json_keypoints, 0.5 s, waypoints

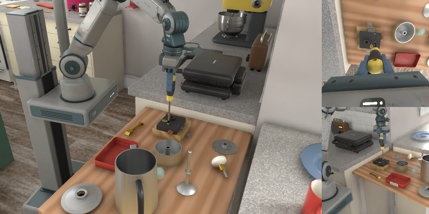R 537 -148 1058, -3 -1 -100, 3 -100 1, 31. Base. Camera 737 -1060 1493, -22 84 -49, 96 26 3
{"arm": {"points": [540.2, -147.5, 1177.7, 536.0, -122.6, 1057.6, 537.4, -174.0, 1057.9]}, "base": [0.0, 0.0, 0.000]}

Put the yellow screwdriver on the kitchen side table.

{"arm": {"points": [540.3, -147.4, 1190.2, 537.3, -124.1, 1070.1, 534.2, -172.4, 1070.6]}, "base": [-0.1, 0.0, 0.000]}
